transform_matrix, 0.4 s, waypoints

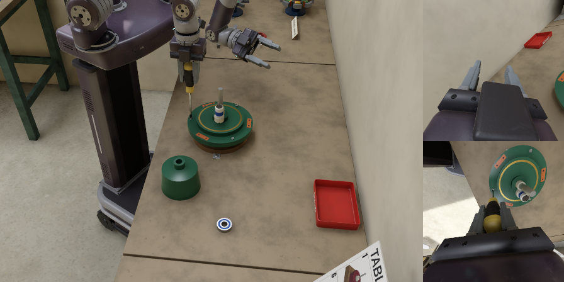R 329 -90 222, 1 -1 -100, 92 40 0, 30. L 463 164 214, 100 -6 -7, -9 -76 -64, 56. Base. Camera 1015 -925 944, -44 60 -67, 81 58 -1
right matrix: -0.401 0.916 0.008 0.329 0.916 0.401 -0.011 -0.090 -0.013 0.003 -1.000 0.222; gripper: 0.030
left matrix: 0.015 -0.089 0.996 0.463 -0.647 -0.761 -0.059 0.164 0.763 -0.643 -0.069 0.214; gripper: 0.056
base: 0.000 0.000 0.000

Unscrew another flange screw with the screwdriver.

right matrix: -0.014 1.000 0.002 0.329 1.000 0.014 -0.013 -0.090 -0.013 0.002 -1.000 0.217; gripper: 0.020
left matrix: 0.014 -0.089 0.996 0.463 -0.646 -0.761 -0.059 0.164 0.763 -0.643 -0.068 0.214
